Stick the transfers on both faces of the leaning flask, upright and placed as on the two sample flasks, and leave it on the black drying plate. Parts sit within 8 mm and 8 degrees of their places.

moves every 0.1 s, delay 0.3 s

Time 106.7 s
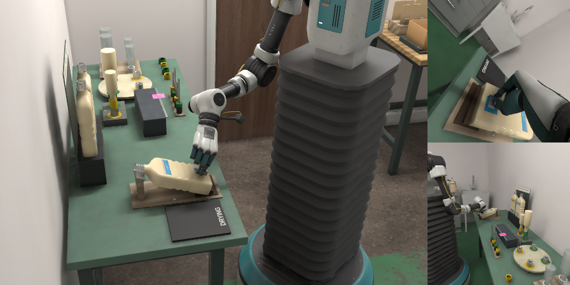C532 R493729571469593481514484402000t515538623i517552626m506544568r490541560l478540555e544688669

R501502496t501483503i498512499r500500503l500500502
R501501494t501476503i498515499m500500502r500500503
R501500493t501474503i497514500m500500502l500500502
R501502495t500475501i499504501m500500502r500500502
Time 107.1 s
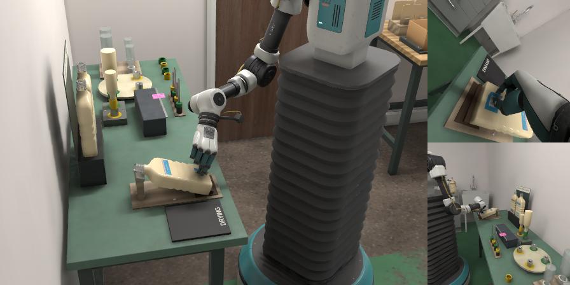C532 R493729572469593481514485402000t515541622i517561623m506544569r490541561l478540555e544688669

R501503496t500480500i500497502m500500504l500500502
R500503497i501495502r500500502l501500501
R500503498t500486501
R501502498501499500500t499491501i500496500r500499502l501499501
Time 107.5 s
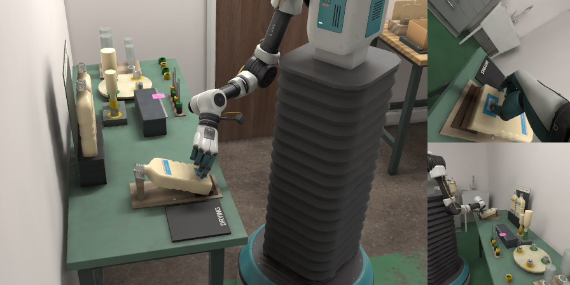C532 R493728569469593481514484402022t516522624i514574624m506544571r490541564l478540558e544688667

R503498501503499501500t499501501i500498500r500499501
R503494506506498502500t499505500i500498499m500500497r500500498l500500499
R502494510510496503500t500507500i501498499l500500497
R500499512513495503500t500506500i500498500m500500497r500500497
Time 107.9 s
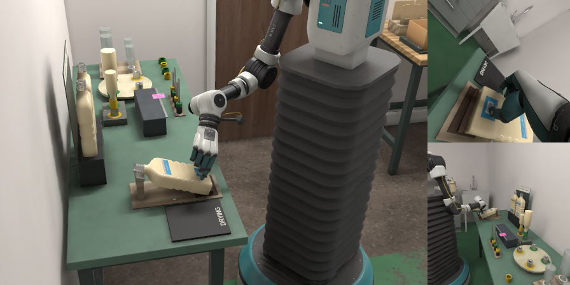C532 R493728568469593481514485402024t516517624i515569625m506544574r490540566l479539559e544688666

R498506509510496502500i500500501m500500502r500500502l500500502
R497508504505498501500t499504501i499500501m500500503l500500503
R498506501t500502500i500499500l500500502
R499501501t500504499i500496499m500500499r500500499l500500499
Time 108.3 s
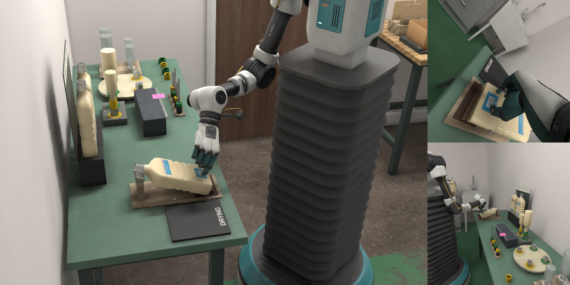C532 R493728573467594493520500402017t516523624i516567625m506544571r491540563l479539557e542688665

R503492502t500501500i500501500m500500501r499500500l501500500
R507482502m500500501l500500501
R509475501r500500501l500500501
R508477501
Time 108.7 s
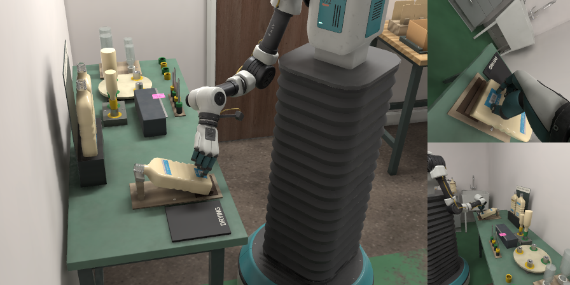C532 R493728574466594495521502402012t515527624i516565625m506543573r490540565l479539559e542687665

R506486500
hold
R501498499
hold
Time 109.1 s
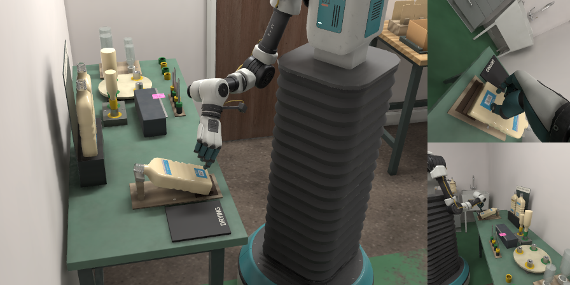C532 R496721574466594495521502402014t515526625i516568625m506543574r490540566l478539560e542687666

hold
hold
hold
R500499499
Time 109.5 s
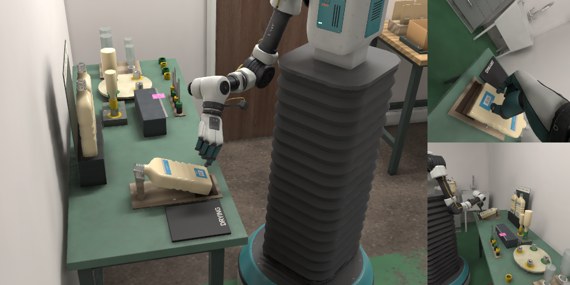C532 R496720574466594495521502402014t515526625i516568625m506543574r490540566l479539560e542687666

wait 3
Rt500498500i499503500
Rt500486502i499516501m499502508r499501504l500500501
Rt498464498i499542493m497526534r498507527l501498513
Rt499454491i504552485m496565539r497543548l497520540
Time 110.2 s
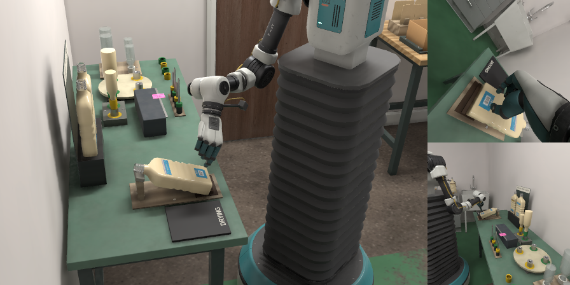C532 R496720574466594495521502402015t515526625i515568625m506543574r490540566l479539560e542687666

Rt502454481i505539485m498579522r498578536l493562539
Rt501471483i505518490r499579509l489584508
Rt499485489i503508495m502522494l494561487
Rt500493493i502506496m501510495l498527481
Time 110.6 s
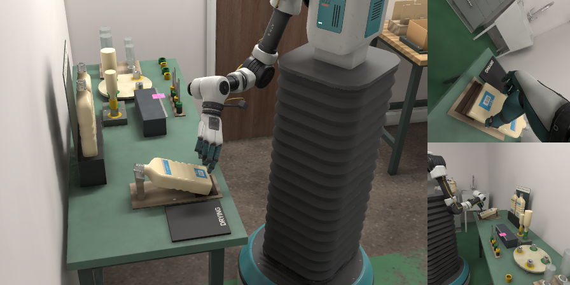C532 R496720574466594495521502402096t515478618i518620614m502602617r489580615l475560602e542687666

Ri501504497r500507496l500508491
R494497497501500497500t501504504i500495504m500498503r500498503l502498502
R482493494503499492500i500494505m500496504
R467487490504498488500t500504504m500495504r500495504
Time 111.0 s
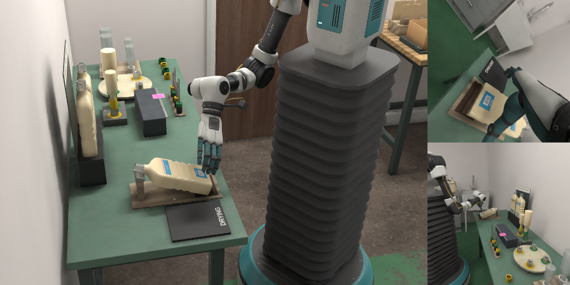C532 R496720574466594495521502402096t515464606i521629608m504629609r488629606l470622587e542687666

R455483486506496486500t500504504i500496503m500496504r500496504
R452479486505497485500t500504503m500497503
R454475488502501485500i500499501m500501500
R466482493499504488500i500498501m500499500
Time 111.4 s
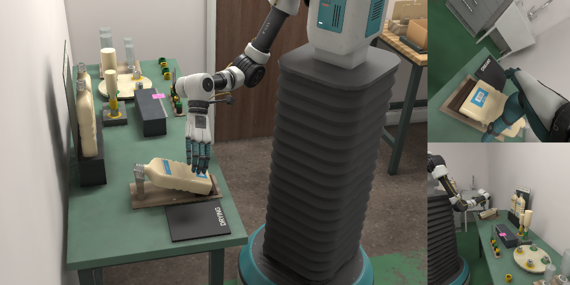C532 R484717571481598500524504403096t515469612i521623613m504624614r488624610l471618591e527681656

R480495498499504493500i501500500
R493503501499502497500t500501500i500498501m500498501
R498502500i500501500m500500501
R501500500500500500500
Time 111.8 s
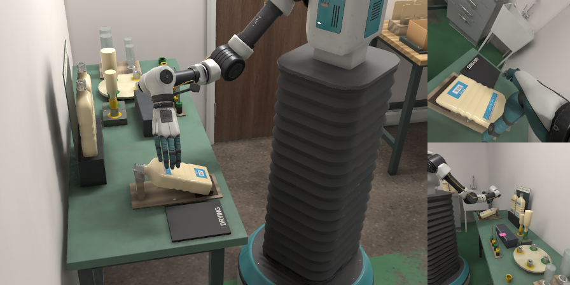C532 R469711568500600501522501402096t515472614i521621614m504622615r488623612l471618591e513670647

hold
R502499500t501499500
hold
R501500500
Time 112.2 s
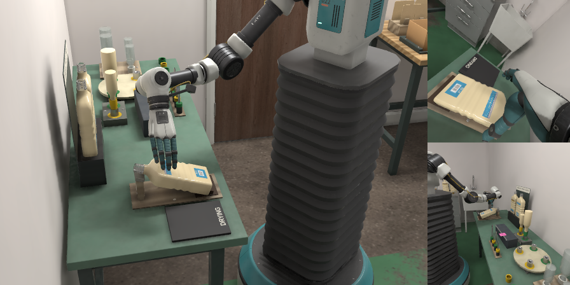C532 R468712568500600500522500402096t514473614i521622614m504622616r488623612l471618591e513670647

R501511500
R502524500
R502529501499501500500
R502525501t500503502i500497502m500497502r499497502l500498502
R501518501t500504502i500496502m500497501
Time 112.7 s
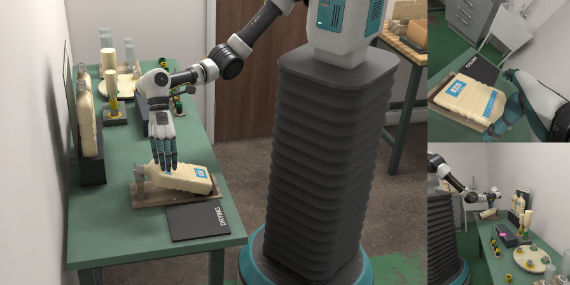C532 R468715568500600500522500402096t515472614i521622614m504622616r488623612l471618591e513670646

R501512500t500503501i500494504m500494503r500494504l500495504
R501506500t500503502m500496503
R502503500i500495503m500496503r500494504l500495504
R502502500t500502502i500496503m500496503
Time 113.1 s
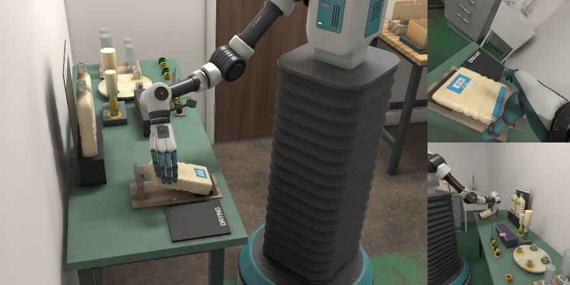C532 R468725568500600500521500402096t515475616i521618616m504619617r487620614l471616593e515671645

R501502500t500508504i500495503m500495503r500494503l500495504
R501501500t500504502i500495503m500495503
R501501500t500507504i500493504m500495503r500494503l501495503
R502501500m500495502l501496503
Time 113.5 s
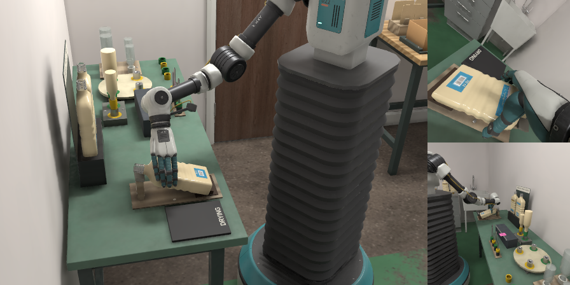C532 R468728568500600500521500402096t515479619i521612621m504613622r487613619l471610598e515671645

R502500500t500505503
Rt500510503i500495502r500495500l500496503
Rt500523505i499488504m500495501
Rt501535504i499479505m500491501r500495501
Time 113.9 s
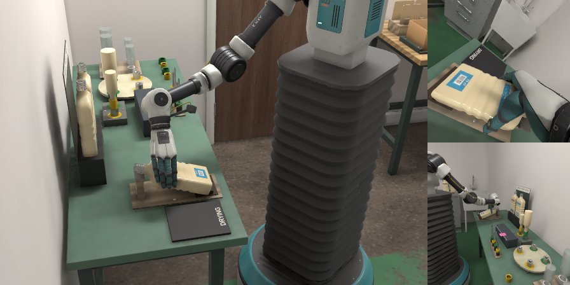C532 R468729568500600499521499402096t515482621i521608623m504607625r488607621l472605602e515671645

Rt501538503i499477505m500491501r500493502l500499501
hold
Rt500535503
Rm500491501
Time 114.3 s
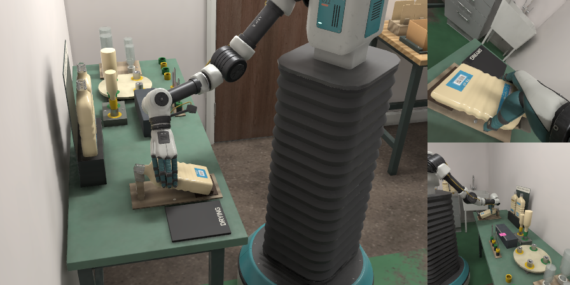C532 R469729568500600499521499402096t515488622i521606624m504604625r487604621l472601604e515671645

hold
Rt498534503l500502499
R501498499
R504489499l500499500
R508477499499498501500
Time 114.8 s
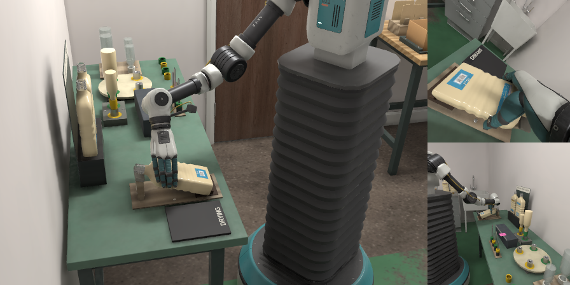C532 R469729568500600500521500402096t517488623i521607624m504605625r487605621l472601604e515671645

R512466495495492506500t497534503r501492502l500502499
R515461491492485510500m501490501l500504497
R513467487490480514500
R510475484488478515500l500498501
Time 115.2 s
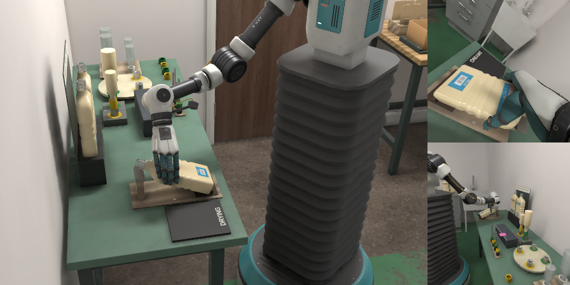C532 R471722567496600497526498403096t516488623i521606624m503605625r487605621l472602603e517673647

R508482483488479516500i498479505l500497502
R507484483487479517500
R507485483487480517500
R508485483486481518500
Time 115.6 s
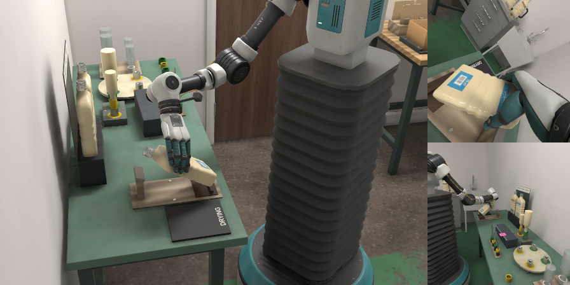C532 R474711560478595477554493416096t516488623i521607624m504605625r487605621l472602604e519675647

R509486482486482518500
R509488483486484518500
R510491483484487517500t496533503i498477505m501490501l500499500
R514496483482491516500
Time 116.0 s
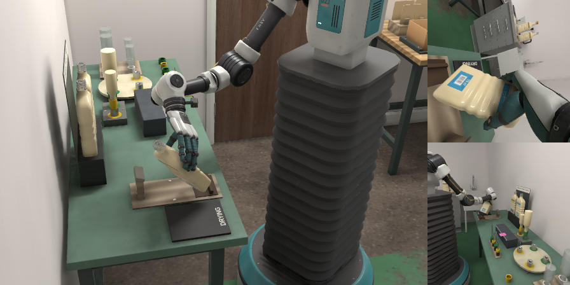C532 R476706551465580452577496436096t516488623i521607623m504605625r487605621l472601604e522676646

R523502480480496514500l500501499
R530504477479500512500l500506496
R529507479482502510500l500505497
R523509482487502508500
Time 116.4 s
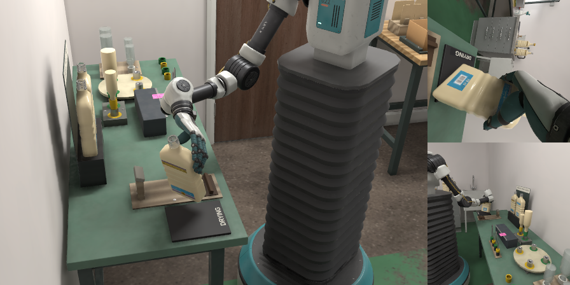C532 R481704543457556429585500448096t516488623i521607624m504605625r487605622l472601604e530681646

R513512489493501505500
R507513495497500503500
R503508500499500502500t495532503m501490501
R502502501
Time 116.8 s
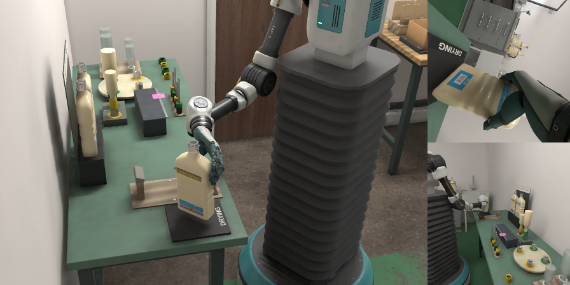C532 R490708535450536421584499446096t516488623i521607624m504605625r487605622l472606601e542685643

hold
hold
hold
hold
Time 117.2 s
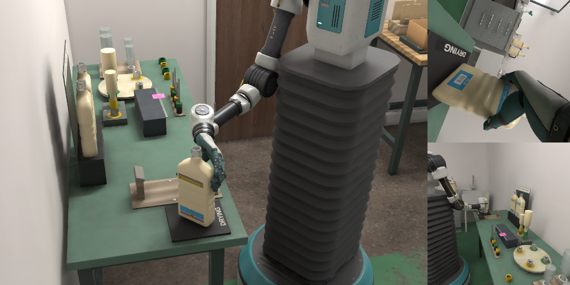C532 R491711535449534421584500446096t516488623i521607624m504605625r487605622l472606601e543685643

hold
R502496501t494532503r502492502
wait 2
R501498500
hold
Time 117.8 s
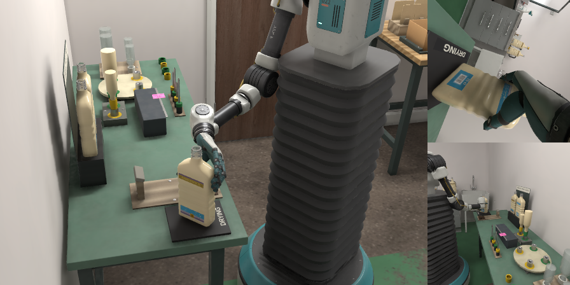C532 R491710535449534421584500446096t516488623i521607624m504605625r488605622l472606601e544686643

R501500500
R500504501500499499500
R500507502
R500507501
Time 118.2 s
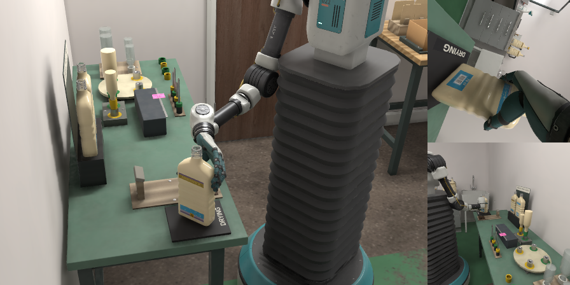C532 R491711534449534421584500446096t515488623i521607624m505605625r488605622l472606601e543685643

R501504501500499500500
R502500500t496531503r501492502
hold
hold
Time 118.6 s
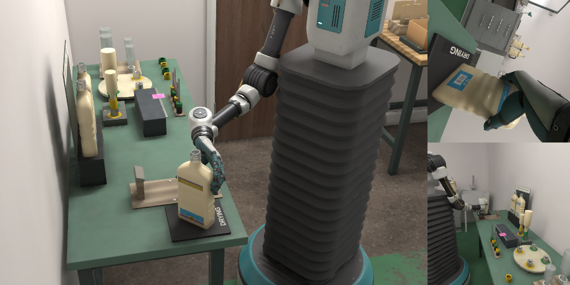C532 R490714535451535420585499447096t514488623i521607624m504605625r488605622l472606601e543685643

R502500500t499515503i499489503m501495501r500496501
Rt501500500i500499500m501500500r501500500
Rt500498500i500502499m500502500r500502499l500502499
R502500500t500497499i500504498m500504498r500504498l500505497
Rt500494497i500509494m500510494r500509495l500509493
Rt501486491i500517488m500515490r500512493l499512490
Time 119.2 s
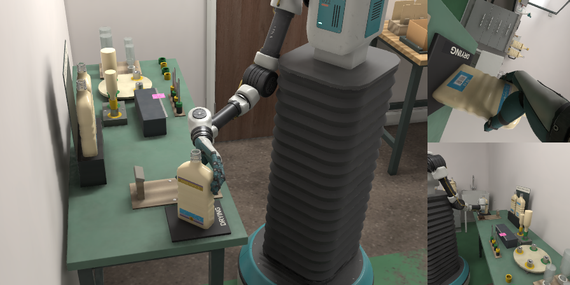C532 R490714535451535420585499447096t514485622i521608623m505606625r488606621l472607600e542685642

Rt502486491i500510493m500511493l500506494
Rt503492495m500506496r500507495
Rt504499499r500504497l500502498
hold
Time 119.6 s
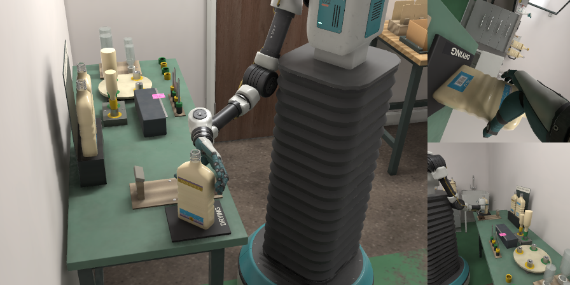C532 R491715535451535420585499447096t515472615i521622613m504620617r488618615l472617593e542685642

Rt502501499
Rt495501499
R504496505t496501500
R510492514
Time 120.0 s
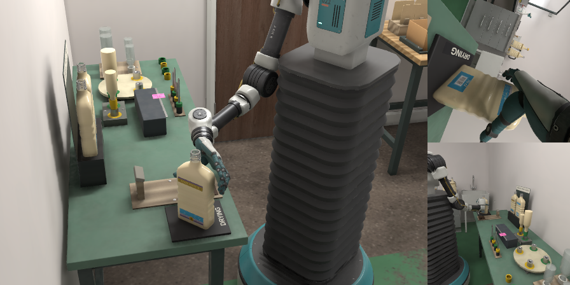C532 R491714535451535420585499447096t519471614i521621614m504621616r488622612l472618592e542685642

R515489523
R518486527
R519486529
R519486529
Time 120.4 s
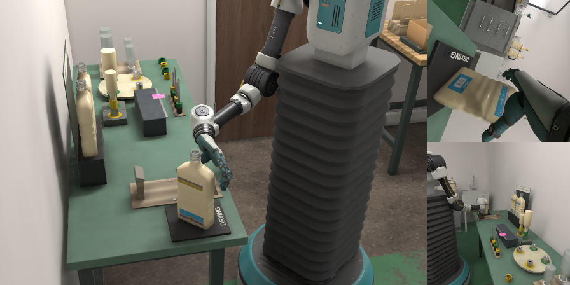C532 R494712540451535420585499447096t515472614i521621614m504621616r488622612l472618592e545687648

R516487525
R513490518
R508494511
hold
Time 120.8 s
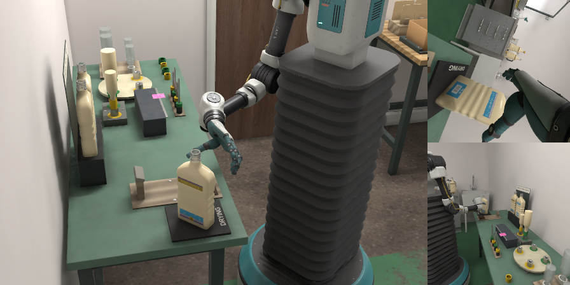C532 R501707552451535420585499447096t515472614i521621614m504621616r488622612l472618592e551690661

hold
hold
hold
hold
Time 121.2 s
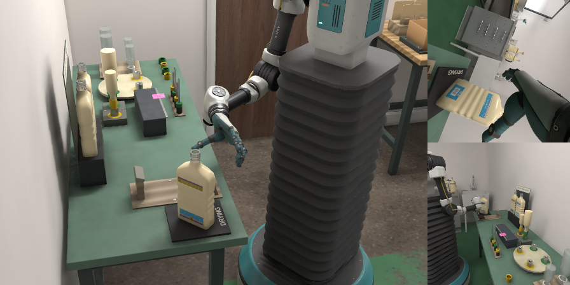C532 R503706555451535420585499447096t515472614i521621614m504621616r488622612l472618592e553690665

hold
R500500499
hold
hold
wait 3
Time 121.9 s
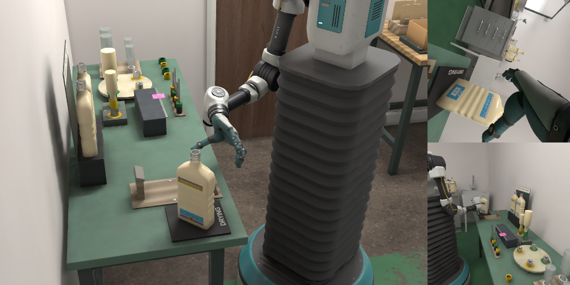C532 R503706555451535420585499447096t515472614i521621614m504621616r488622612l472618592e553690664

hold
hold
hold
hold
